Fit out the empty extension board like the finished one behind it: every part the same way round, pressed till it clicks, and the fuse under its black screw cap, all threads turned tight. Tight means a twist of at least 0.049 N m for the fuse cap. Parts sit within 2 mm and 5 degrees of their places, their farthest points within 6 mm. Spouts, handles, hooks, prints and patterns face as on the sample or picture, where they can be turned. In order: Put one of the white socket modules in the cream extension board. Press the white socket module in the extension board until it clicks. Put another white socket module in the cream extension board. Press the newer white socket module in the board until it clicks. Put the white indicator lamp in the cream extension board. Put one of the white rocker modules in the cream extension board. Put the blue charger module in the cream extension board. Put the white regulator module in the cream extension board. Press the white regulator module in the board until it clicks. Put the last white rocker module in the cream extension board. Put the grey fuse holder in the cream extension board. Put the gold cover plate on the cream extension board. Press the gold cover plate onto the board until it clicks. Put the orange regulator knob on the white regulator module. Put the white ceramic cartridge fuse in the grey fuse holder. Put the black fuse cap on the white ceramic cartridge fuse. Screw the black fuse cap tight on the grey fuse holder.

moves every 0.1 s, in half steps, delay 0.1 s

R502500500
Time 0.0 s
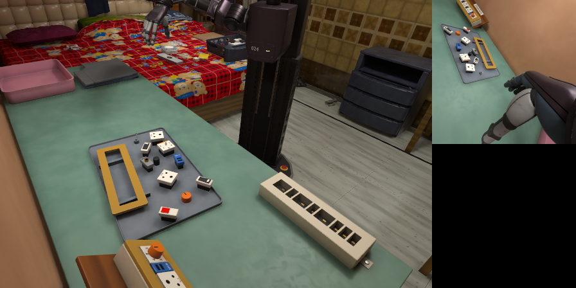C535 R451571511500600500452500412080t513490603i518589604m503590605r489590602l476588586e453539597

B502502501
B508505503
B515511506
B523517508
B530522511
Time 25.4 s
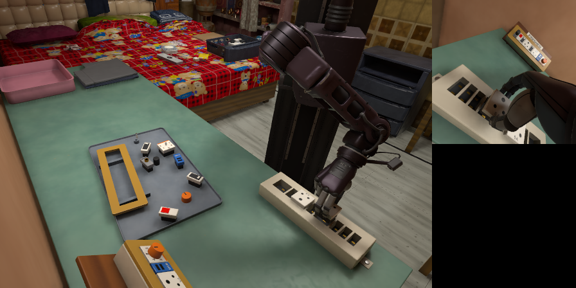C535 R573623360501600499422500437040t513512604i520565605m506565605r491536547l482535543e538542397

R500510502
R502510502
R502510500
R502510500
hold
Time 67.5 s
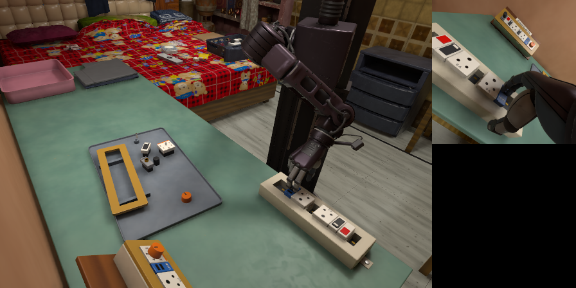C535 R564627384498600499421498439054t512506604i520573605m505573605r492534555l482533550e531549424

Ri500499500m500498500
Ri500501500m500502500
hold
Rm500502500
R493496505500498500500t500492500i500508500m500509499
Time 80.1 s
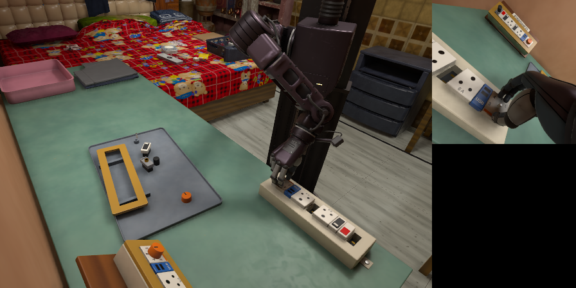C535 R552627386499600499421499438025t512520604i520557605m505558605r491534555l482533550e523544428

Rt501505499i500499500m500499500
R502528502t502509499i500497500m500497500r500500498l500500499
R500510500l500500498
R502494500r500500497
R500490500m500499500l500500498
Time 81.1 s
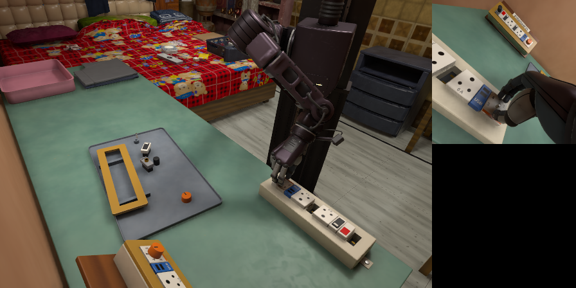C535 R552626386500600500422500438022t513522604i520557605m505557605r491534554l482532549e523543429

hold
Rl500501501
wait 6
R499488504t500492500i500508500m500508500e499484506
R492476506500498500500t500480500i500520500m500520500e495472511
R472464514500496500500t500478500i500521500m500521500e473462527
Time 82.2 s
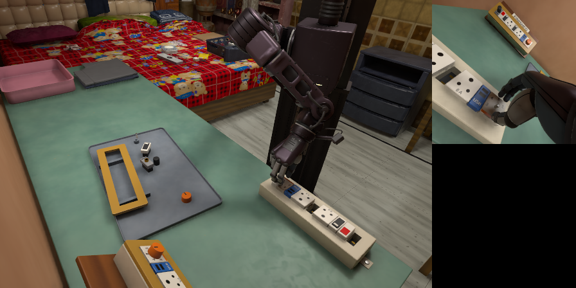C535 R552624387500600500422500438032t512517605i520562606m505562605r491534556l482533550e523542429

R447462525500492500500e449460544
R415472540500488500500e420466564
R390486553500484500500e401476582
R376496560500480500500e391488600
R374498559500480500500e382518621
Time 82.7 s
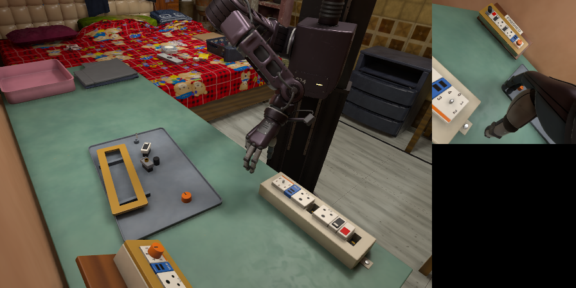C535 R532618395500600500428500430070t512498605i520580606m505580605r491534556l482533550e508534442

R374500559500480500500e377552644
R374502559500482500500e385578661
R380506557500482500500e415582657
R394510552500484502500e446578639
R422512538500488502500e471562602
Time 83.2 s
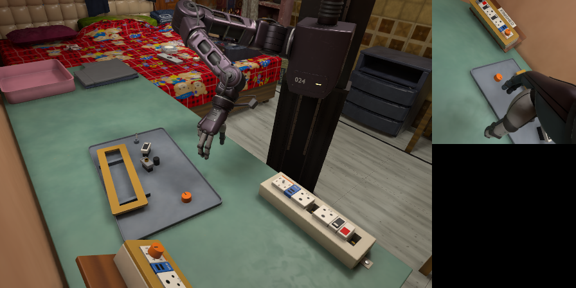C535 R500619410501600500441500419070t512498605i520581606m505580605r491534556l482533550e480546477

R450514523e486544562
R477510509502496500500e496522526
R493504503
hold
hold
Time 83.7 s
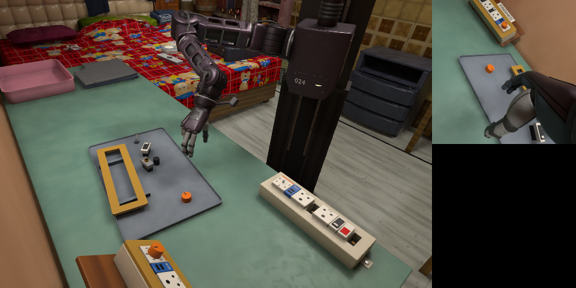C535 R491621414500600500445501416070t512498605i520581606m505580605r491534556l482533550e476555492

hold
B501500503
B502500512
B505500525
B508500538
B510500550
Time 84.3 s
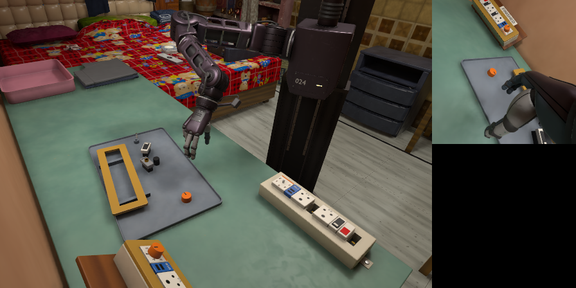C535 R494621410500600500448500414070t512498605i520581606m505580605r491534556l482533550e476555487

B511500560
B513500567
B514500571
B515500575
B515501576
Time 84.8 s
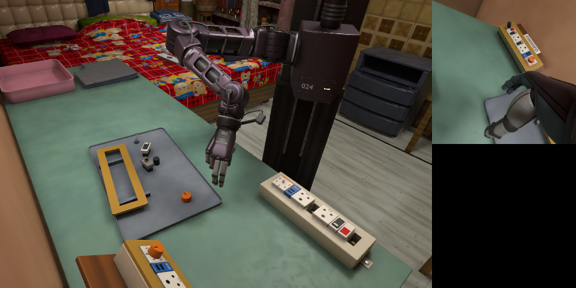C535 R513621382500600500469501405070t512498605i520581606m505580605r491534556l482533550e478555454

B514501573
B513500568
B512500561
B511500552
B508500541
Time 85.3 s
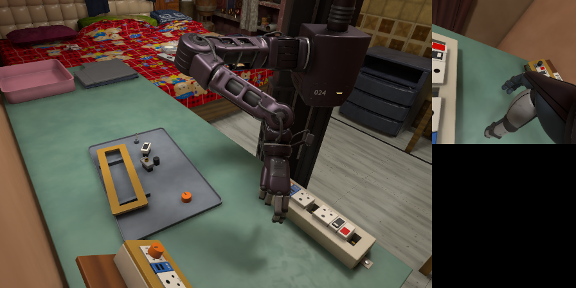C535 R543621357500600501495501400070t512498605i520581606m505580605r491534556l482533550e490555416

B506500530
B503500516
hold
hold
hold
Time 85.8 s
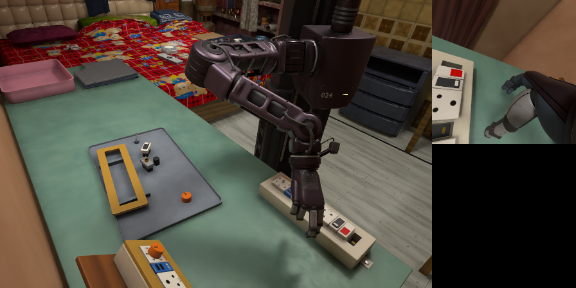C535 R555621349500600501505501400070t512498605i520581606m505580605r491534556l482533550e497555404

hold
hold
R485500505
R463500510e469520536
R426500520500502500500e450532568
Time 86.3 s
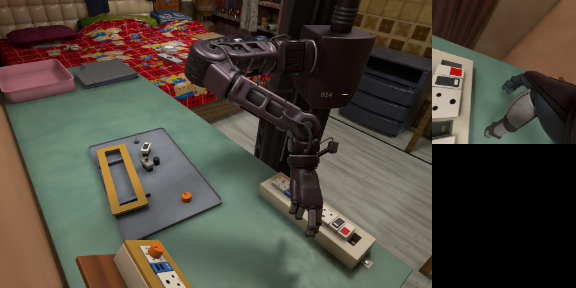C535 R554621350500600501505501400070t512498605i520581606m505580605r491534556l482533550e496555405

R393502527500504500500e439534597
R371504534
R362504540500504500500
R362504547
R365504553500504502500
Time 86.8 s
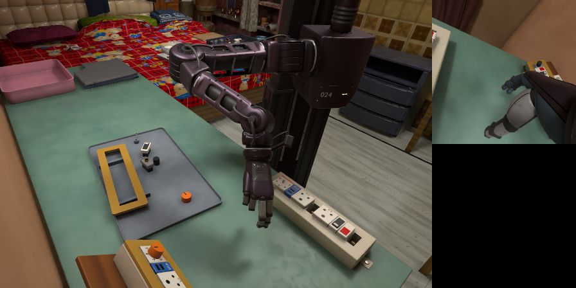C535 R527622356500600501503501400070t512498605i520581606m505580605r491534556l482533550e482564430

R370504559500504502500e488548624
R375504564500504502500e500548615
R381504573500504502500
R387504581
R394504589502504502500
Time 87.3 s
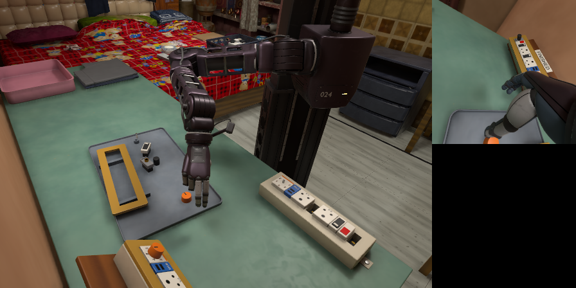C535 R494623372500600500499500400070t512498605i520581606m505580605r491534556l482533550e480576461

R400504596e525518590
R406504606502504500500e531522587
R411504611500504500500e535518582
R416504616e536514574
R419504621502502502500e537516564
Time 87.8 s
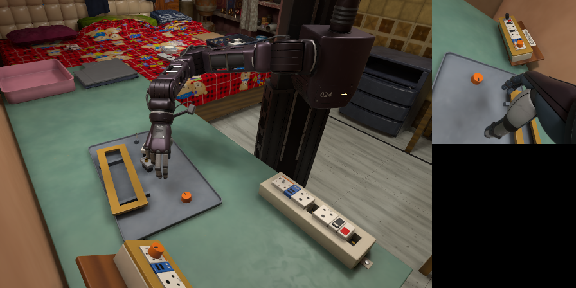C535 R468624397500600500495500400070t512498605i520581606m505580605r491534556l482533550e487581484

R428504619502504502500
R436504611
R455502582
R472502551502502500500
R486502524
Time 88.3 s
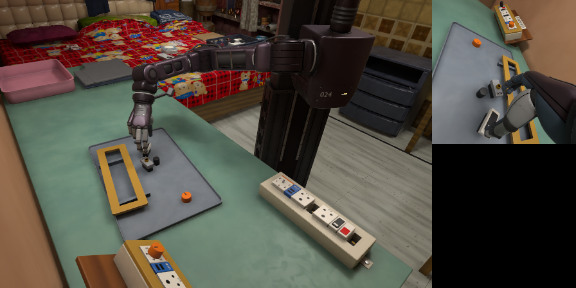C535 R450625425500600499493499400070t512498605i520581606m505580605r491534556l482533550e495583497

hold
hold
hold
hold
R503498497
R503498495
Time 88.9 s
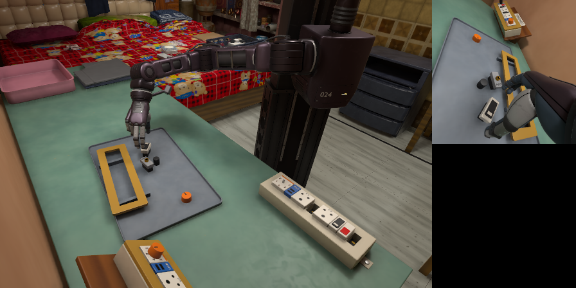C535 R448625428500600500492500400070t512498605i520581606m505580605r491534556l482533550e495583498

R503498495
hold
hold
R502512498t500504500i500496500m500495500
R502526498
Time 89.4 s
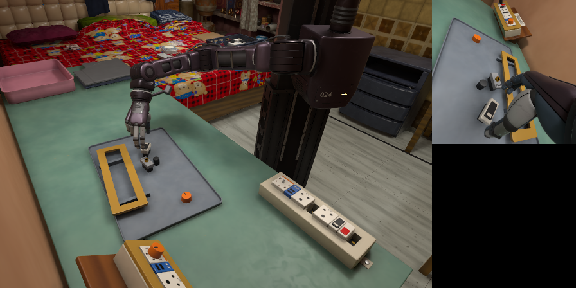C535 R448625428500600500492500400070t512498605i520580606m505580605r491534556l482533550e495583498

R502532498t500504500i500496500m500495500
R502530498t500504500i500496500m500495500
R502524498t500504500i500496500m500495500
R502516498t500504500i500496500m500495500
R502508498t500504500i500496500m500495500
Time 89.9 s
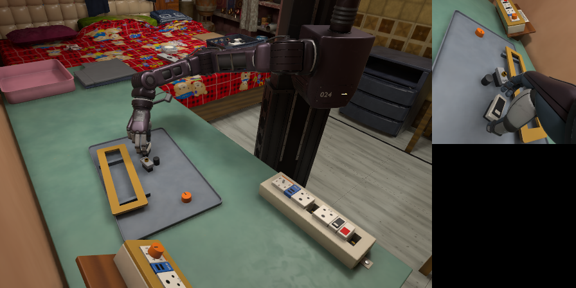C535 R448633428500600500492500400055t513505605i520573606m505572605r491534556l482533550e495586497

Rt500504500i500496500m500495500
Rt500504500i500496500m500495500
Rt500504500i500496500m500495500
Rt500504500i500495500m500495500
Rt500499500i500495500m500499500
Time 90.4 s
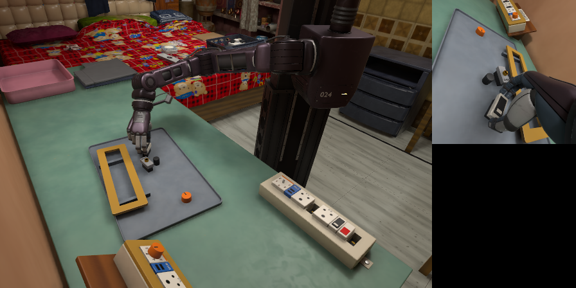C535 R448633428500600500492500400044t513509605i520567606m505565606r491534556l482533550e496586497

Ri500495500
Ri500494500
Rt500506499i500499499m500497499r500500499
Rt501513499i500497499m500494498r500500498l500500498
Rt502519498i499494499m500492498r500500497l501500498
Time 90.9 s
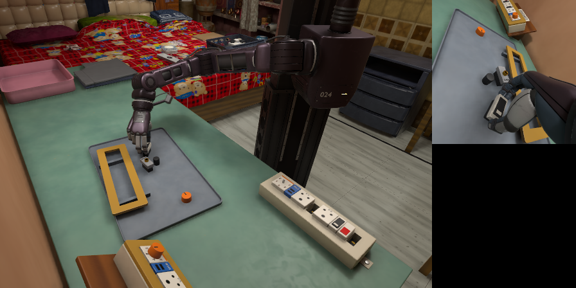C535 R448633428500600500492500400042t512509604i520563605m505563605r491534555l482533550e496586497

R502490498i499492499m500492498l501500498
R502474498t501518498i499490499m500490498r500500498l501500498
R502460498r500500498
R502454500r500500498l500500498
R502460498i499491498r500500498l500500498
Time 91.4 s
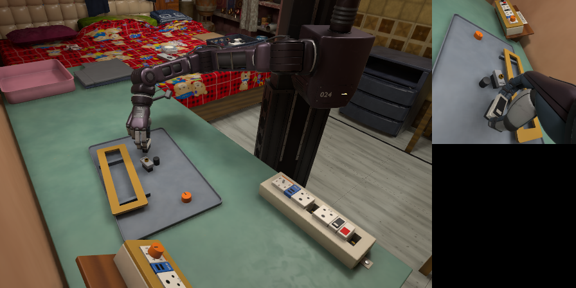C535 R448628428500600500492500400040t513510605i520563606m505563605r491534552l482533547e495584497

R502478498
Rr500500498l500501498
hold
hold
R516488491500492500500i500492498r500501498l500501499
R535474481500482500500
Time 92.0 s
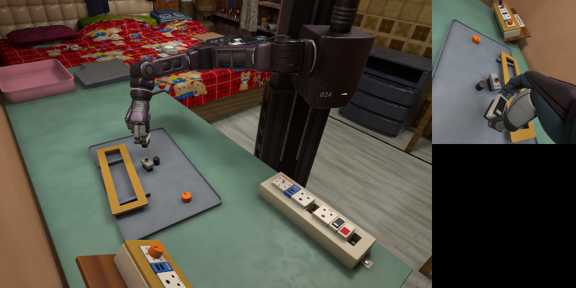C535 R448624428500600500492500400040t513510605i520562605m505562605r492534549l482534544e495582498

R567460466500464502500e492474498
R593456451500448502500e487464493
R614466442500436500500e479454483
R625484436500432498500
R632496434500428498500
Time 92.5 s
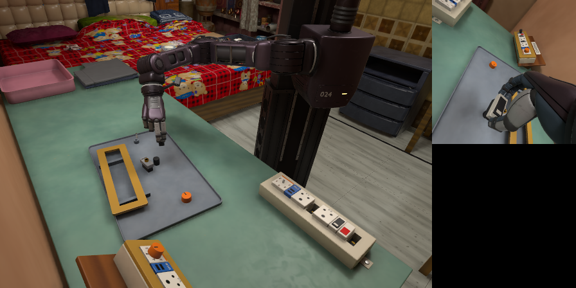C535 R463616420498600500520500402040t513510605i520562605m506562605r492535548l482535543e493575497

R632498432500426500500t501519497i499492499r500501499l500500499e463480438
R634500432500426500500e460478425
R634500432500428500500e459482411
R632500432498428498500e461490393
R632500432498428498500e466490371
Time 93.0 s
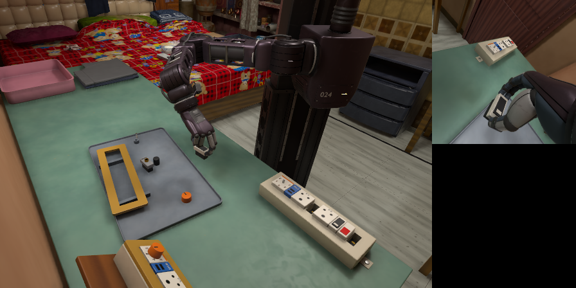C535 R498615403498600500578501437040t513510605i520563605m506562605r492535547l481535542e484570481

R632500432500428500500e476492355
R630500433500428500500e487486341
R630498433498428500500
R632500434500428498500
R632498434498428500500
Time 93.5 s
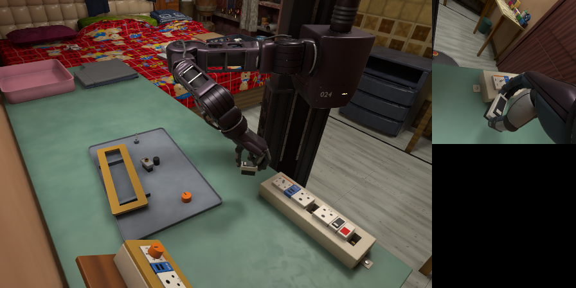C535 R528615388499600499599501489040t513510605i520563605m506562605r492535547l481535542e479566443

R630502435498430500500
R622510442498434500500e590482346
R609520447500440500500e596490368
R579522461498456500500e581500408
R552522477498472498500e553508446
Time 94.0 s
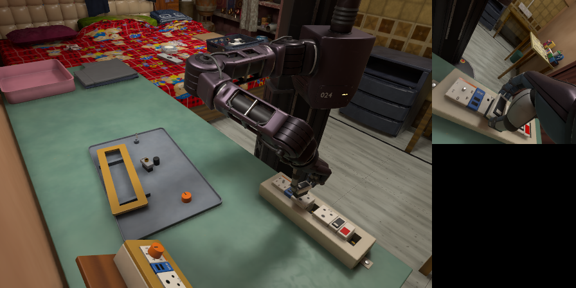C535 R562617370500600499585501552040t513510605i520563605m506562605r492535547l481535542e498562402

R525514491498486498500
hold
R502500500
hold
hold
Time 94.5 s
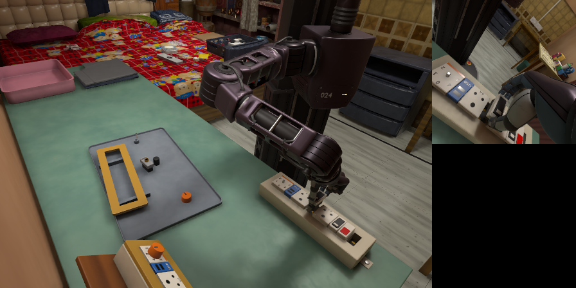C535 R569621367502600499578500563040t513510605i520563605m506562605r492535547l481535542e506564395

hold
hold
R499498506
hold
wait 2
R502508500498502500500
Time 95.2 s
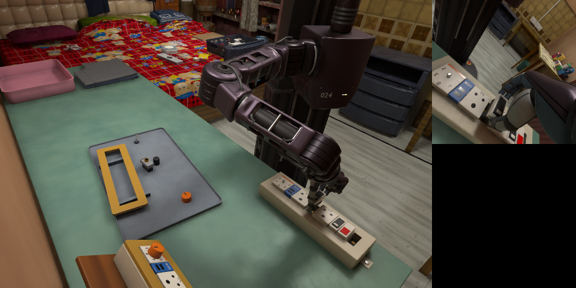C535 R568621367502600499578500563040t513510605i520563605m506562605r492535547l481535542e505564395

R502516500
R502518502
R502514502
R502512502
R502510502
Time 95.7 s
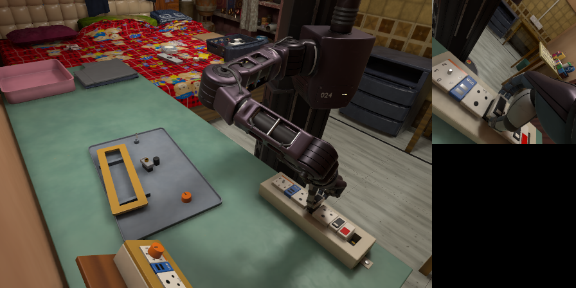C535 R568624367502600498578500562040t513510605i520563605m506562605r492535547l481535542e505565395

R502510502
R502508502
R502504500
hold
hold
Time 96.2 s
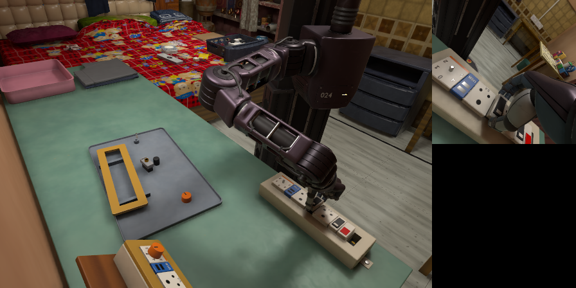C535 R568626367502600498578500562040t513510605i520563605m506562605r492535547l481535542e505566395

hold
R502506502
R502514502
R502518502502500500500
R502516500
hold
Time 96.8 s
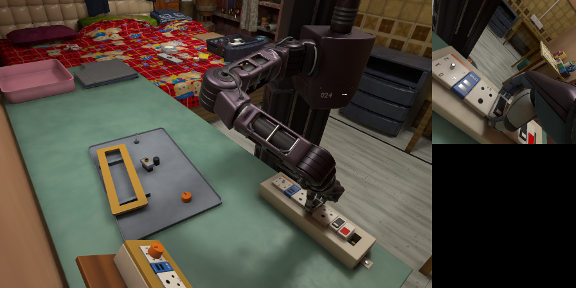C535 R568628367502600498578500562040t513510605i520562605m506562605r492535547l481535542e506567395

R502504502
hold
hold
Rt501514498i499494499m500493498r500501500
R502496502t500505500i500498500m500498500r500501500
R502482502t500499500i500501500m500501500r500499500
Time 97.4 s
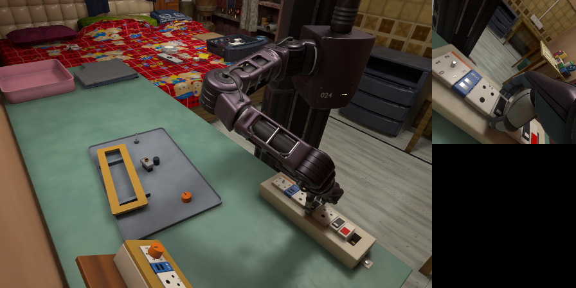C535 R568629367502600499578500562040t513510605i520563605m506562605r492536547l481535542e506568395

R500470500t500497500i500503500m500503500r500499500
R490474491500500502500t500496500i500505500m500505500
R477488483502500502500t500495500i500509500m500509500r500499503l501498502
R468500476502500502500t500498500l501498505e500492498
R470504477502500502500t500501500r500499506l500499503e502496500
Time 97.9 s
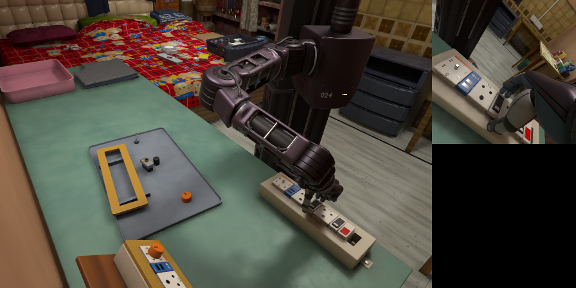C535 R565625365501600499578500562053t513504605i520570606m506570606r492534548l482534544e505566395

R481508485l500501504
R493514494r500500502l500500503
R500518500r500500502l501499503
R502518500m500498500
R500524500r500500502l500500501
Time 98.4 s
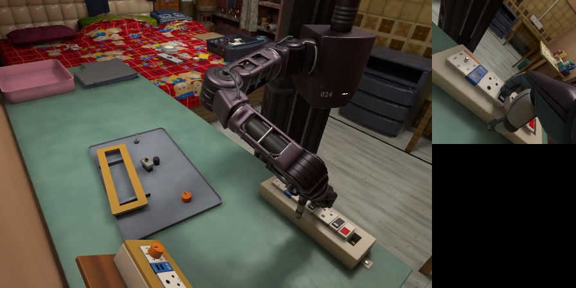C535 R562627362501600500578499562054t513506605i520572605m506573605r492534554l482533549e506567395

R500528500m499499500
R500530500
R500526500m499499501
R500508500
R500490500
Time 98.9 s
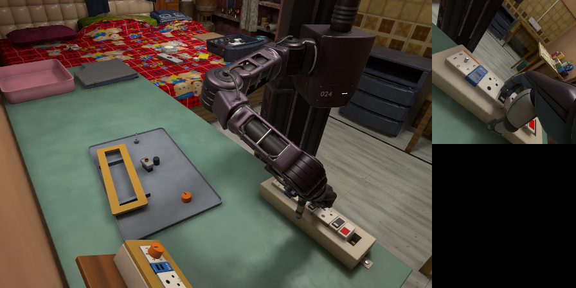C535 R562627362503600501578497562053t513506605i520572605m505572604r492534555l482533550e506567394

R500486498
R502488500
Rm501500500
Rm501501500
hold
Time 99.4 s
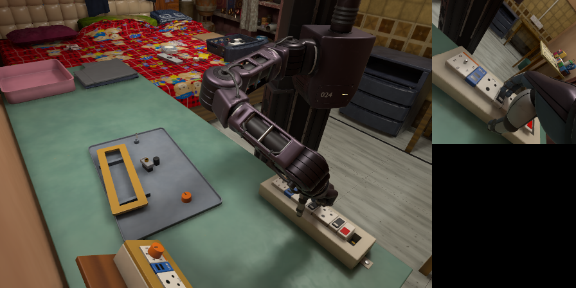C535 R562625362500600500578500562054t513506605i520573606m505572605r492534555l482533550e505566395

R493496505500504500500t500492500i500507500m500509500
R481490510500510500500
R456484523500518500500
R424484536500530500500e432490573
R397488548500540500500e417494602
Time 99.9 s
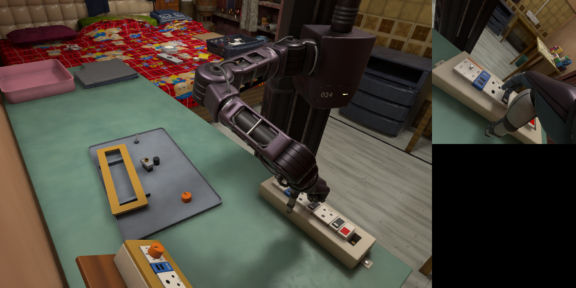C535 R555623365500600500583500555069t513499605i520580606m505581605r492534555l482533550e501566399

R380494557500548500500e416500624
R374498559500550500500
R372498559500552500500
R372500559502552502500
R372500559502552502500
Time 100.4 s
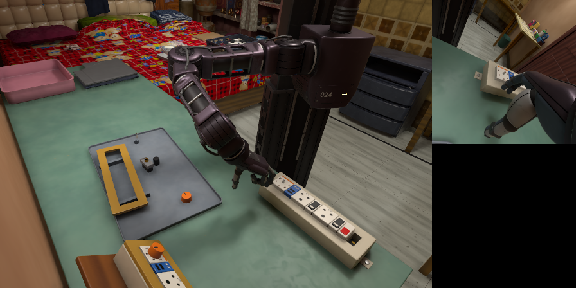C535 R524622378500600499599500515070t513498605i520580606m505581605r492534555l482533550e482566430

R372500557500550500500e487510620
R372500557500552500500e494502607
R372500559500552500500
R372500559502552502500
R372500559502552502500
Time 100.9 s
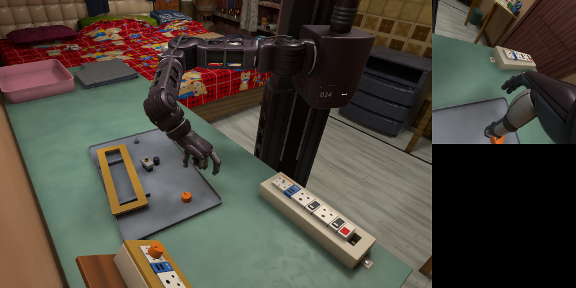C535 R491622393500600499595499470070t513498605i520580606m505581605r492534555l482533550e479567459

R372498557502550502500
R377502554500548502500
R384506549500546500500
R407512540500538500500
R438514527502526502500
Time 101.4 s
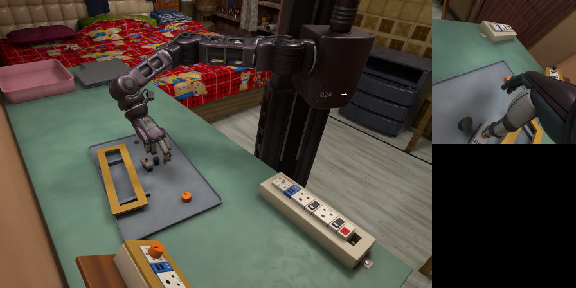C535 R460623407501600499574499433070t513498605i520580606m505581605r492534555l482533550e481567471

R466512513502514502500e496480489
hold
R498502498
R502500498500500502500
hold
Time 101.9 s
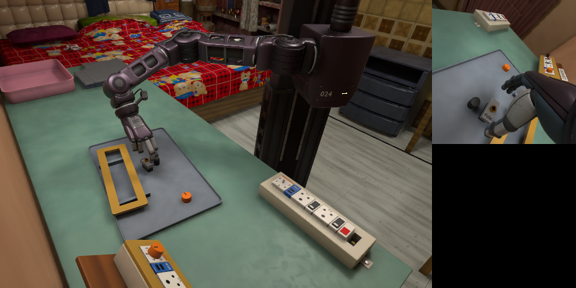C535 R453625410500600500568500427070t513498605i520580606m505581605r492534555l482533550e480564470

hold
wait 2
R503500497
R505500495
hold
hold
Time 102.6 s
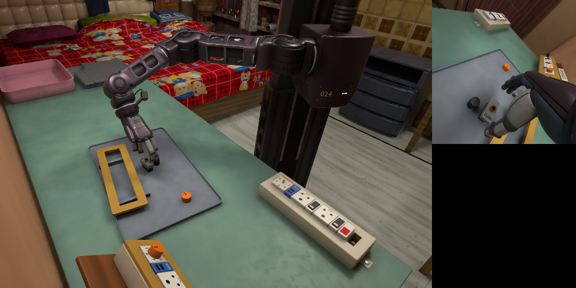C535 R453625410499600499568500427070t513498605i520580606m505581605r492534555l482533550e480564470

hold
R502512498t500504500i500496500m500495500
R502524498
R502532498t500504500i500496500m500495500
R502530498t500504500i500496500m500495500
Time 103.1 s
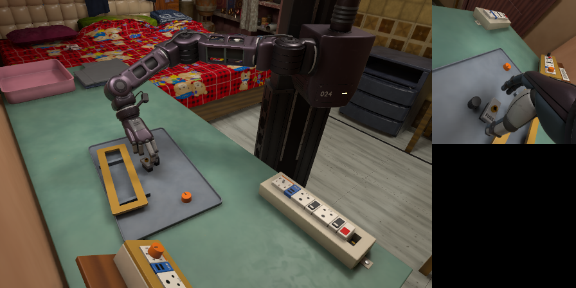C535 R453628409499600499568500427063t513501605i520577606m505577605r492534555l482533550e480565470

R502524498t500504500i500496500m500495500
R502516498t500504500i500496500m500495500
Rt500504500i500496500m500495500
Rt500504500i500496500m500495500
Rt500504500i500496500m500495500
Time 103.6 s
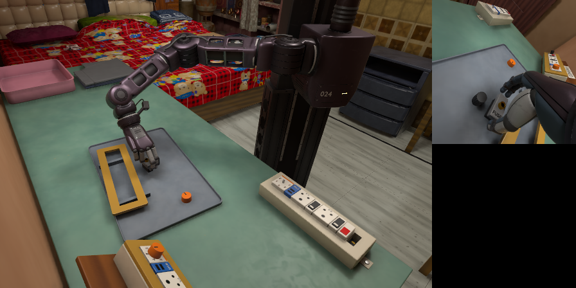C535 R453633409499600499568500427051t513506605i520571606m505570605r492534555l482533550e480567468

Rt500504500i500495500m500495500
Rt500504500i500495500m500495500
Rt500499500i500495500m500499500
Ri500494500
Rt500505500i500498500m500497499
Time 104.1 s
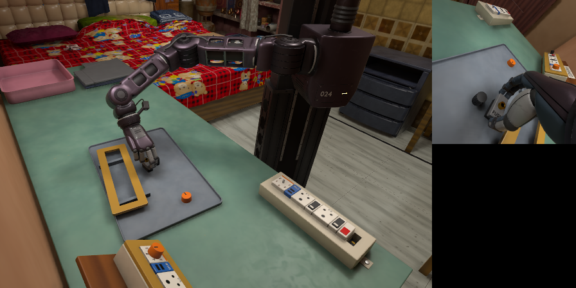C535 R453633409499600499568500427043t513510605i520565606m505565606r492534555l482533550e480567468

Rt501513499i499497499m500494498r500500498l500500498
Rt501520497i499494498m500492497l501500498
Rt501518497m500492498r500500497
R502490500t501518497i499491499m500490498l501500498
R502476500r500500498
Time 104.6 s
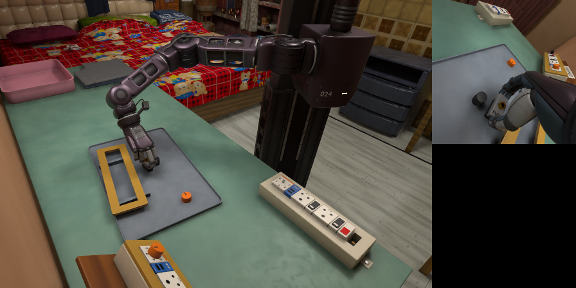C535 R453633409499600499568500427040t513511605i520564605m506564605r492534553l482533548e480567468

R502462500r500500498l500500498
R504454499500500498500r500500498l500500498
R504462499
R502478498r500500498l500500498
hold
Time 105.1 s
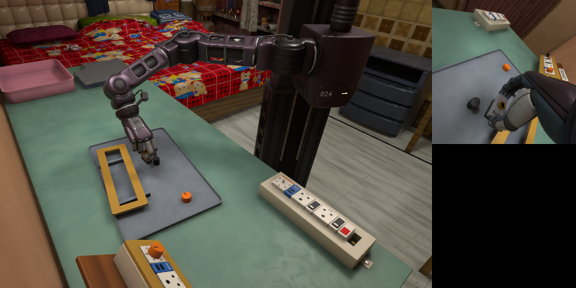C535 R453625410500600500568500427040t513511605i520564606m506563605r492533550l482533545e480565470

hold
Rr499501499l500501499
R505498497
R513488487500504500500
R527478473500510500500
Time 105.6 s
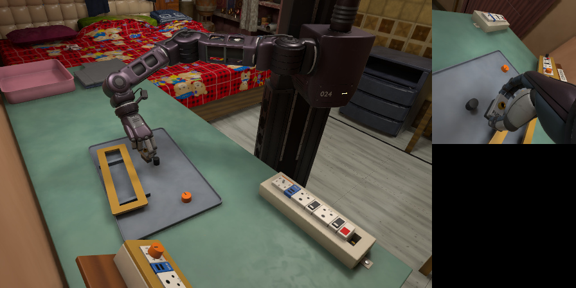C535 R454624409500600500568500427040t513511605i520564606m506563605r491534548l482534543e480564470

R548468449500522502500r500501499l500501499
R570464426500530502500
R587472407500538500500
R597486399500542500500
R604496396500544500500
